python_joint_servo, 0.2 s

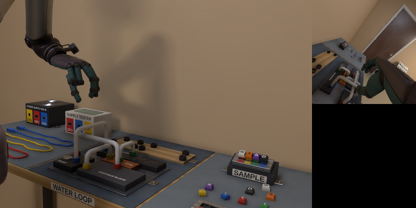R joints -27 43 34 93 122 -103 -28, 430 207 197, 10 -34 -94, 26 -90 35, 45, tips 15 16 124, 24 76 125, 6 77 125, -9 41 66, -22 39 59. Torso joints 691. Camera 20 -558 328, 65 74 -17, 75 -66 4
arm.servo_j([-0.464, 0.752, 0.598, 1.617, 2.122, -1.803, -0.493])
arm.gripper.move(0.045)
arm.move_thumb(0.015, 0.016, 0.124)
arm.move_index(0.024, 0.076, 0.125)
arm.move_middle(0.006, 0.077, 0.125)
arm.move_ring(-0.009, 0.041, 0.066)
arm.move_little(-0.022, 0.039, 0.059)
torso.move(0.691)

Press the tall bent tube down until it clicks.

arm.servo_j([-0.504, 0.679, 0.580, 1.563, 2.163, -1.867, -0.575])
arm.move_thumb(0.015, 0.017, 0.124)
arm.move_little(-0.021, 0.039, 0.058)
